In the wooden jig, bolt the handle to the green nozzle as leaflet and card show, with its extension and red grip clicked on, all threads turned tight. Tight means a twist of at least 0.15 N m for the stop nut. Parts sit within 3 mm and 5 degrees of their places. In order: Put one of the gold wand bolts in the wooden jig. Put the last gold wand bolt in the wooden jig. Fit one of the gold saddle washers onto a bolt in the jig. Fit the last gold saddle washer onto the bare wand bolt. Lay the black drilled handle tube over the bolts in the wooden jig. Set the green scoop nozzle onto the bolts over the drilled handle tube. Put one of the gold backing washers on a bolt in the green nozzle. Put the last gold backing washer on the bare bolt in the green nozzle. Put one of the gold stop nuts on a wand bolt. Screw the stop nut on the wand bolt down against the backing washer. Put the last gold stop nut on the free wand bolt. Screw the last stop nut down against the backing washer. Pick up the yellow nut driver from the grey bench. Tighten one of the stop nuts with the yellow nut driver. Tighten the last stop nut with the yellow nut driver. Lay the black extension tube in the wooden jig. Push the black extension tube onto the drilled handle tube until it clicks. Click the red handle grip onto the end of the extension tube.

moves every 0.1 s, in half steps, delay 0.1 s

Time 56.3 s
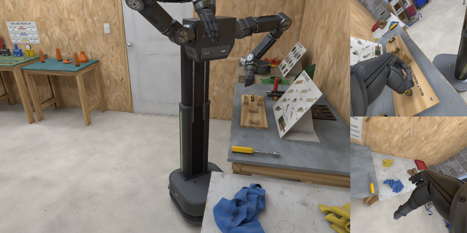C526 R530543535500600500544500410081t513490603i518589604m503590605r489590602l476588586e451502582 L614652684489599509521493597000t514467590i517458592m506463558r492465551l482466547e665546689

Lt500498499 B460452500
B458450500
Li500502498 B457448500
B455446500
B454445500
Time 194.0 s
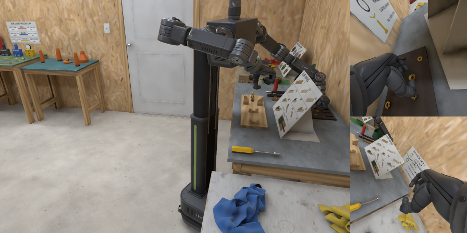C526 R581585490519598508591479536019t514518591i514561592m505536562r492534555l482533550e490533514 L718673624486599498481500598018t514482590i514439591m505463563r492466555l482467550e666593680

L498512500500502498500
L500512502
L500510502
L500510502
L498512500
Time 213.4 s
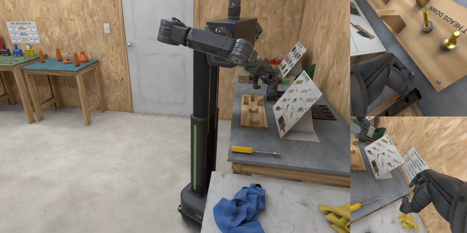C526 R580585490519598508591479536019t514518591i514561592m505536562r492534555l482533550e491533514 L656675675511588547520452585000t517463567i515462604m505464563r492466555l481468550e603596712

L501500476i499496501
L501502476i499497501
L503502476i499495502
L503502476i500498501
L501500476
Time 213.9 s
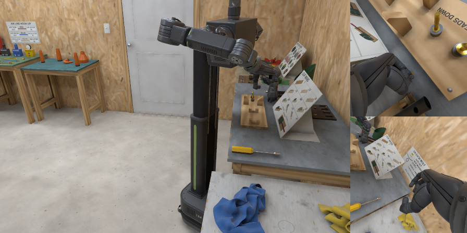C526 R580585490519598508591479536019t514518591i514561592m505536562r492534555l482533550e491533514 L656675670511588547520452585000t517463567i515462604m505464563r492466555l481468550e604599710

L501500474500500500500i499496501
L501500480i499495502
L500502486i499496501
hold
hold
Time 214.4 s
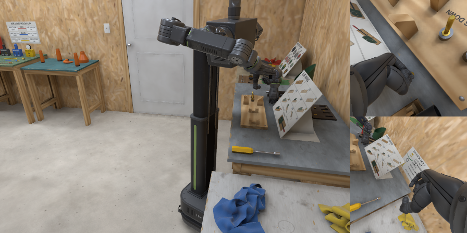C526 R580585490519598508591479536019t514518591i514561592m505536562r492534555l482533550e491533514 L656675665511588547520452585000t517463567i515462604m505464563r492466555l481468550e606601708

hold
L500500502i499495502
L500498502496500502500
L500488504486500508500i499494502e515476521
L502478506473498515500i499493502e525460531
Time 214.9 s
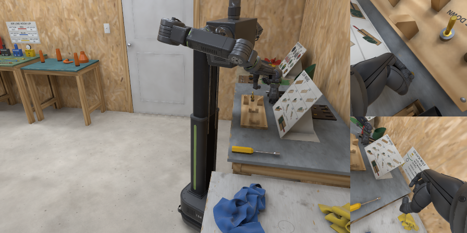C526 R580585490519598508591479536019t514518591i514561592m505536562r492534555l482533550e491533514 L656675665511588546521452586000t517463567i515462604m505464563r492466555l481468550e606601708

L504472506465498519500i500498501e523460531
L504470506463498521500i500501500
L504470506461498521500i500502499
L504470506461498521500
L504470506461498521500e512482510
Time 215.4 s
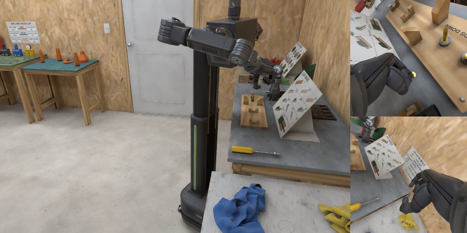C526 R581585490519598508591479536019t514518591i514561592m505536562r492534555l482533550e491533514 L656670665498597525524476594000t517463567i514459605m505464563r492466555l481468550e609594713

L502474506465498519500e518478513
L502482504478498513500i500499500e516482511
Le508492506
Li500499500
Li500497501
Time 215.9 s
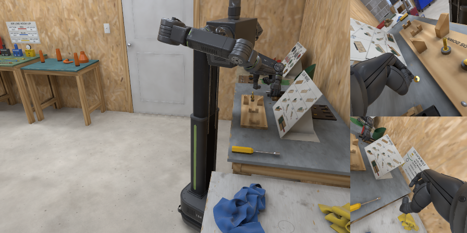C526 R581585490519598508591479536019t514518591i514561592m505536562r492534555l482533550e491533514 L657665665487599504524499597000t517463567i515462604m505464563r492466555l481468550e611591715

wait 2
Li499499500
Lt500500501i499498501
Lt500499508i498489503
Lt498510528i497475505
Lt496532536i498460501
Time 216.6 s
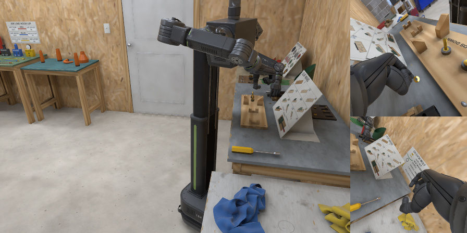C526 R581585490519598508591479536019t514518591i514561592m505536562r492534555l482533550e491533514 L657665665487599504524499597000t517463569i514459605m505464563r492466555l481468550e611591716

Lt496546526i500463498
Ll501499500
Lt499520500i500486497
Lt500507499i500490497
Lt500503499
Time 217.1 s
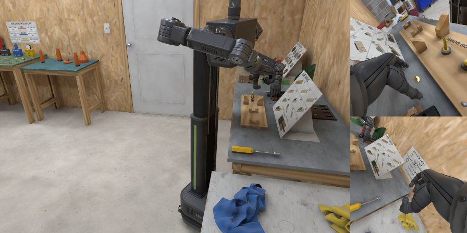C526 R581585490519598508591479536019t514518591i514561592m505536562r492534555l482533550e491533514 L657665665487599504524499597054t513507604i513418606m505464563r492466555l482467550e611591716

hold
hold
hold
hold
hold
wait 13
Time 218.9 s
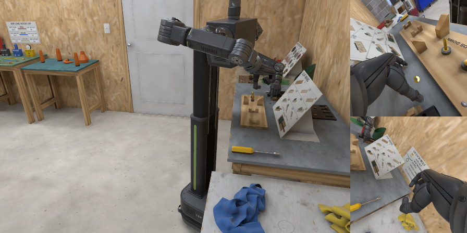C526 R581585490519598508591479536019t514518591i514561592m505536562r492534555l482533550e491533514 L657665665487599504524499597060t513510603i513413604m505464563r492466555l482467550e611591716

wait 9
Lt500491500i500506501
Lt500487496i500511495
Lt500484489i500512491
Lt500487487i500509488
Lt500489491i500508489
Lt501489496i501510494
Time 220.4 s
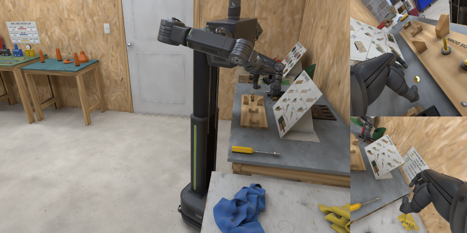C526 R581585490519598508591479536019t514518591i514561592m505536562r492534555l482533550e491533514 L657665665487599504524499597033t513491593i513428596m505464563r492466555l482467550e611591716

Li501510497
Li501505499
Li500504500
Lt499500500
hold
Lt499502500i500502500
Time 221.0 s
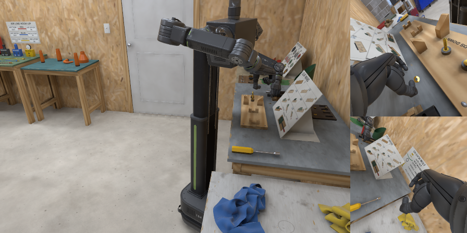C526 R581585490519598508591479536019t514518591i514561592m505536562r492534555l482533550e491533514 L657665665487599504524499597018t514482591i514440591m505464563r492466555l482467550e611591716

Lt501498499i501504499m500500498r500500499l500500499
Lt501499500i500499500m500500499r500500501l500501500
Li500499500r500500501
Lm500500501r500500501l500500501
hold
hold
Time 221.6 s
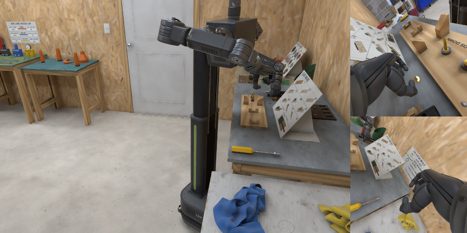C526 R581585490519598508591479536019t514518591i514561592m505536562r492534555l482533550e491533514 L657665665487599504524499597017t514481591i514441591m505464562r492466556l482467550e611591716

L500512498498506500500
L498522496498514500500
L498530492498518500500e528508493
L498534492500520500500e534504493
L498534492500520500500e538502493
L498532494500518500500e536502493
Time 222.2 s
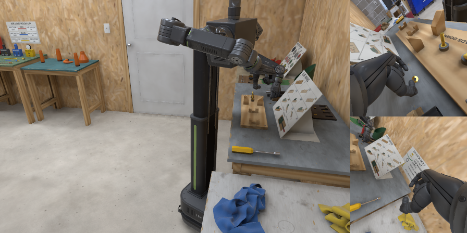C526 R580585490519598508591479536019t514518591i514561592m505536562r492534555l482533550e491533514 L656669664487599504533500594017t514481591i514441591m505464562r492466556l482467551e616593714

L498522496500512498500e526500497
hold
hold
L498500502500502500500
hold
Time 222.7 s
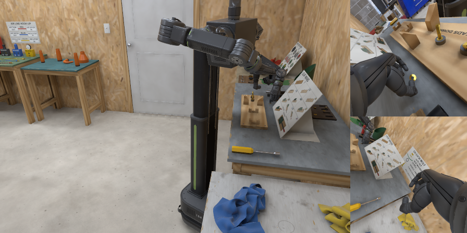C526 R581585490519598508591479536019t514518591i514561592m505536562r492534555l482533550e491533514 L656674663488599505541500591017t514481591i514441591m505464562r492466556l482467551e620593714

L500500500
hold
L500502500
L498506500500498500500
L498510502
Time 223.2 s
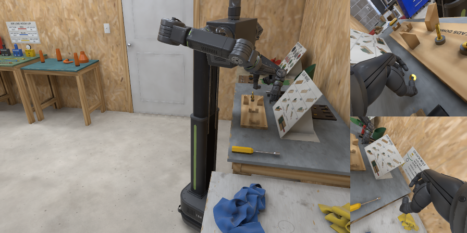C526 R581585490519598508591479536019t514518591i514561592m505536562r492534555l482533550e491533514 L656674663488599506541500591017t514481591i514441591m505464562r492466556l482467551e621593714

L498512502
L500514502
L500514500
L500512500
L500512500
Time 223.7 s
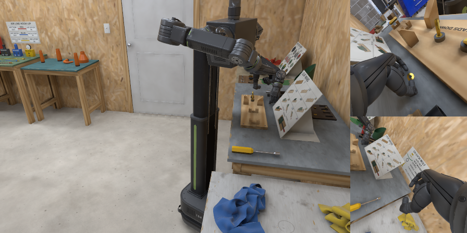C526 R581585490519598508591479536019t514518591i514561592m505536562r492534555l482533550e491533514 L656677663487599505541500591017t514481591i514441591m505464562r492466556l482467551e621594713

L500512502
L500514502
L500510500
L498498500
Lt499500501
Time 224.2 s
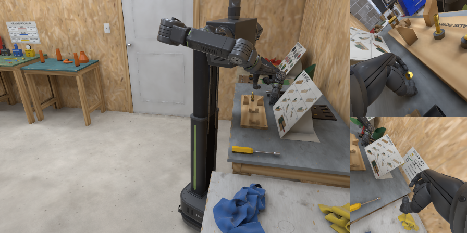C526 R580585490519598508591479536019t514518591i514561592m505536562r492534555l482533550e491533514 L656679663488599506541500591016t514481590i514441591m505464562r492466556l482467551e621595712

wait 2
L500500502
hold
Lt500496500i500503500
Lt501495500i501505500
hold
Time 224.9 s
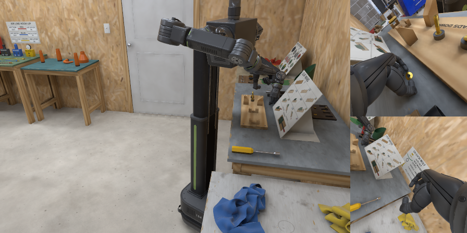C526 R580585490519598508591479536019t514518591i514561592m505536562r492534555l482533550e491533514 L656678663488599506541500591014t514479591i514442591m505464562r492466556l482467551e621595712

L500500500i501504500
Li500504501
Lt500499500i500504501
Lt500498500
Lt500500499i500502499r500500499l501500499
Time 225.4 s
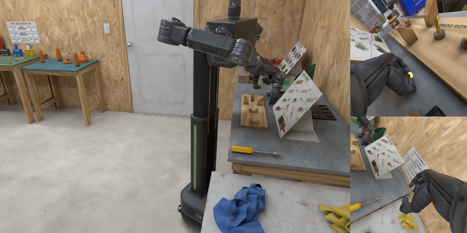C526 R581585490519598508591479536019t514518591i514561592m505536562r492534555l482533550e491533514 L656678663488599506541500591008t515476591i515448592m505464562r492466556l482467551e621595712

L500502502t500496498i501505497m500500498r500500498l501500498
Lt500495498i501506497m500500497r500500497
Lt500497499i500503499l501500498
L498502500t500502501i499498502m500500499r500500499l500500499
Lt500498501i500502502m500500503r500500502l500500502
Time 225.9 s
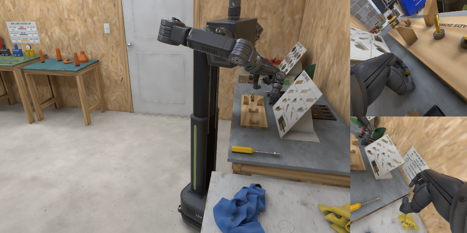C526 R581585490519598508591479536019t514518591i514561592m505536562r492534555l482533550e491533514 L656679663487599506541500591000t515471589i516453590m505464560r492466553l483467548e621595712

Lt500497501
L500502502i500504501
Lt500496501i500504500
Lt500496501
Lt500499501i500500501
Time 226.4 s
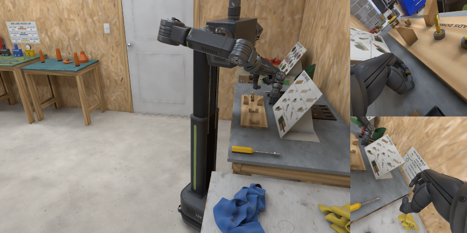C526 R580585490519598508591479536019t514518591i514561592m505536562r492534555l482533550e491533514 L656679663488599506541500591000t515468590i516457591m505464563r492466555l482467550e621595712

Lt500500499i500502499m500500499l500500499
Lt500497498i501504497m500500498r500500498l500500498
L500502500i501505497m500500497
Lt501495498i501505497m500500497r500500497l501500498
Lm500500497l501500498
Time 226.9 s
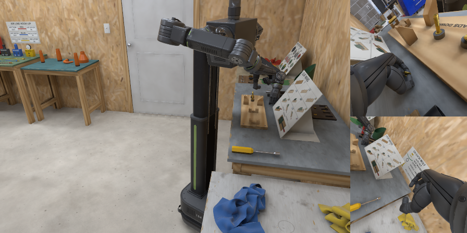C526 R581585490519598508591479536019t514518591i514561592m505536562r492534555l482533550e491533514 L656679663487599506541500591000t515468589i516458591m506464560r492466554l482467549e621595712

Lm500500497r500500498
Lr500500498l500500498
Lm500500497r500500498l500500498
hold
L500496502m500500497r500500498l500499498
L498490502
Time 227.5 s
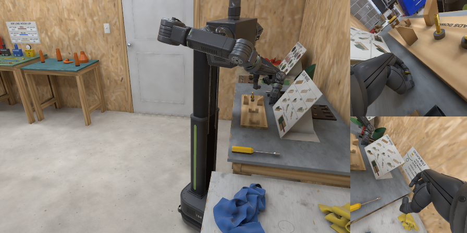C526 R581585490519598508591479536019t514518591i514561592m505536562r492534555l482533550e491533514 L656679663488599506541500591000t515467589i516458591m506464555r492466550l482467545e621595712

L498484502t500497499i500503499m500499498r500499498
L500482500t500499500i500501500m500499500l500499499
Lm500499501r500498500l500499500
L500494500m500500502r500499501l500500501
Lt500498499i500503499m500500502
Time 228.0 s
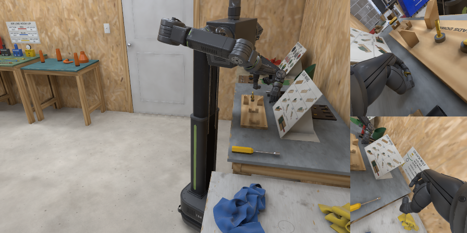C526 R581585490519598508591479536019t514518591i514561592m505536562r492534555l482533550e491533514 L656676663488599506541500591000t515468590i516457591m506463554r492465548l482465544e621594713

Lm500500502r500500501l500501502
hold
hold
Le510492504
Le538466513
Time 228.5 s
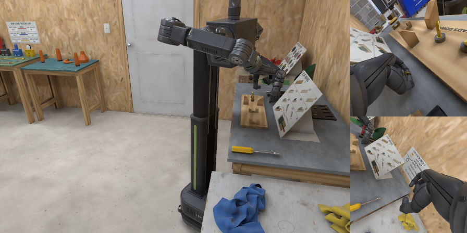C526 R581585490519598508591479536019t514518591i514561592m505536562r492534555l482533550e491533514 L656676663487599506541500591000t514468590i516458592m506463556r492465550l482466546e621594713

Le565440518
Lt501497499m500500501r500500501e586426515
L500498502i501503498e592422507
Lt501496498i501504497m500500499r499500500l501500499e592428495
L498498502t501495498r499500498l500499498e587436487
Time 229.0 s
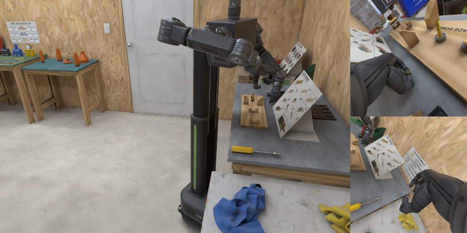C526 R581585490519598508591479536019t514518591i514561592m505536562r492534555l482533550e491533514 L656676663488599506541500591000t515468590i516458592m506463557r492465551l482466546e634582716

Li501505497m500500498e577446481
L500498502500500502500t501494497m500500498r500499498e569454476
L508480506502502508500r500499498l500499499e557458478
L520456511503504516500t501497498i500503498m500499498e551452480
L529430515505506522500t501499500i499502499m499500500r500501500l501500500
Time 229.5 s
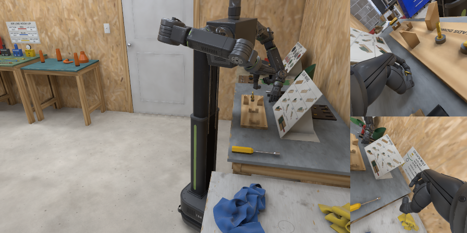C526 R581585490519598508591479536019t514518591i514561592m505536562r492534555l482533550e491533514 L657674663485599506541500591000t515467590i518458591m506463554r491464548l481465544e650570712

L535414515507508526500t501498499m500500501r500501501l501501501
L535404515507508524500t501497499i500503498m500501502r500501502
Re500500500 L533400515505506520500t501496498r500500501e562398452
L525396515504504514500t501495498i501504498e552388448
L520392513i501505497m500499499r500499499l500499499
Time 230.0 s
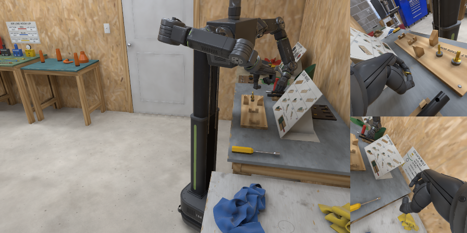C526 R581585490519598508591479536019t514518591i514561592m505536562r492534555l482533550e491533514 L664655667470595512545503589000t515468590i517458591m506463555r491465549l482466544e663553705

L504390510500500502500t501494497m500499498r500499498
L494390506498498496500
L494390504496496490500i499506496l500500499
L504392500495496484500m500500499
L520396499493494478500
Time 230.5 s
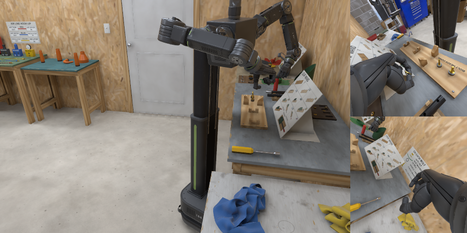C526 R581585490519598508591479536019t514518591i514561592m505536562r492534555l482533550e491533514 L665632668473596511544502590000t514467590i518458591m506462553r492464547l482465543e665527696

L534406497491492472500
L532434499491494478500
L518464501494496488500
hold
hold
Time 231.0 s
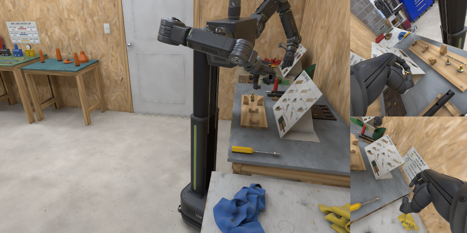C526 R581585490519598508591479536019t514518591i514561592m505536562r492534555l482533550e491533514 L671617667487599506541500591000t514467590i518458591m506462553r492464547l481465543e655510695

hold
hold
hold
Lt503495498
L496500500
hold
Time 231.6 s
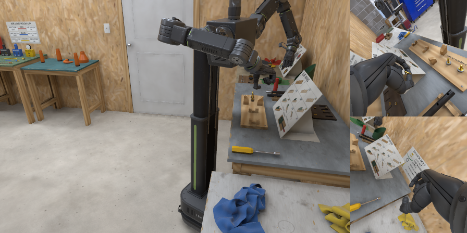C526 R581585490519598508591479536019t514518591i514561592m505536562r492534555l482533550e491533514 L671617667487599506541500591000t515467590i518458591m506462553r492464547l481465543e655510695

hold
L498498502
hold
hold
hold
B499500502
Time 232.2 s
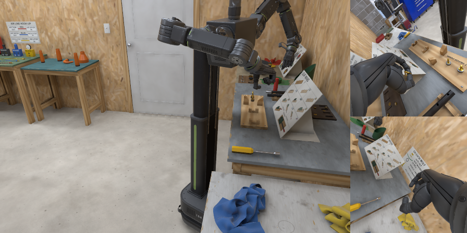C526 R581585490519598508591479536019t514518591i514561592m505536562r492534555l482533550e491533514 L671617667487599505541500591000t516467590i518458591m506462553r492464547l481465543e655510695

B497499512
B494498527
B490498543
B487497555
B485496564
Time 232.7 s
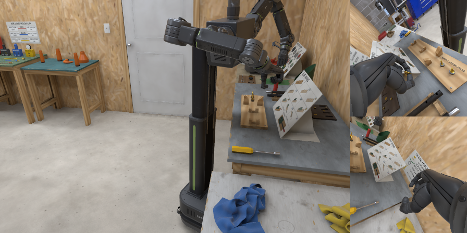C526 R590585493518598510587479544019t514518591i514561592m505536562r492534555l482533550e496533510 L663617679486599504532500595000t516467590i518458591m506462553r492464547l481465543e647510703

B484496569
B484496570
B484496567
B486496560
B488497549
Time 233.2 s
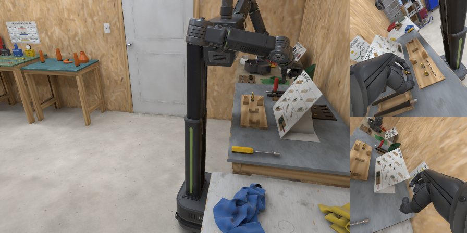C526 R612585508516598514573479565019t514518591i514561592m505536562r492534555l482533550e517533500 L637617705486599501507500600000t516467590i518458591m506462553r492464547l481465543e615510724

B492498535
B496499519
hold
hold
hold
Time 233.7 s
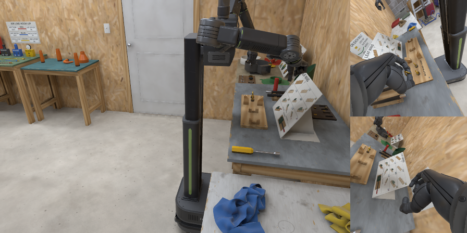C526 R619585514514598515567479571019t514518591i514561592m505536562r492534555l482533550e528533497 L626617713486599499498500600000t516467590i518458591m506462553r492464547l481465543e600510731

hold
hold
hold
L500518504493486501500
L505536507487474503500
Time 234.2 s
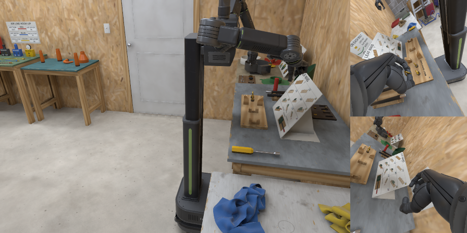C526 R619585514514598515568479571019t514518591i514561592m505536562r492534555l482533550e527533498 L626617713486599499498500600000t516467590i518458591m506462553r492464547l481465543e600510731

L508552511480464503500
L509556513479460503500
L507558513479460501500
L505556512480460499500
L504556509481458497500
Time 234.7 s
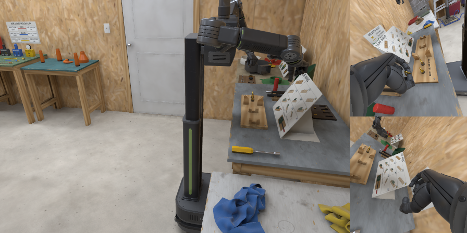C526 R619585514514598515568479571019t514518591i514561592m505536562r492534555l482533550e527533497 L628628714486597481472514595000t516467590i518458591m506462553r492464547l481465543e598522738

L506556510479458496500
L506558510480458494500
L506558510480460494500
L506558510481458493500
L504558509482458491500
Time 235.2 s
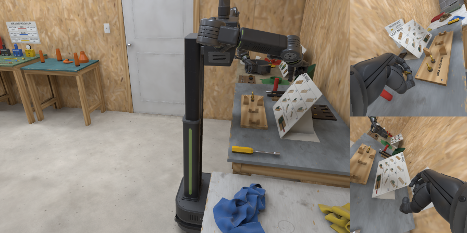C526 R619585514514598515568479571019t514518591i514561592m505536562r492534555l482533550e527533497 L630640716497593464445529578000t516467590i518458591m506462553r492464547l481465543e596537744

L504558509482458491500
L504558509483458489500
L504558509483458489500
L503558508484458487500
L503558508485458486500
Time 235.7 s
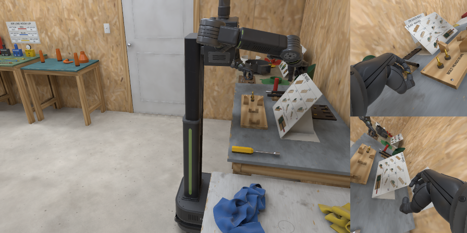C526 R619585514514598515568479571019t514518591i514561592m505536562r492534555l482533550e527533497 L632653717516587453427543553000t516467590i518458591m506462553r492464547l481465543e596553745

L503558508488458485500
L502560505488458485500
L502560505488460485500
L499564502491470487500
L499562502496480491500
